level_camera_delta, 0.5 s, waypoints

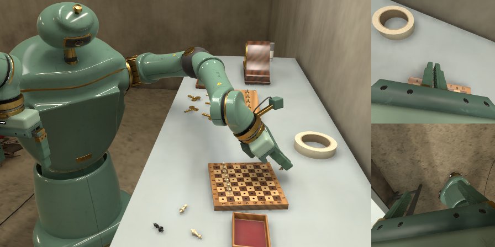R -373 400 601, 0 100 0, -97 0 22, 110. L 238 437 636, 71 71 2, 2 0 -100, 5. Camera 1283, 0 46 89, 100 1 0

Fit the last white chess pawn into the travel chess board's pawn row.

R500500500 L494518501500500500502
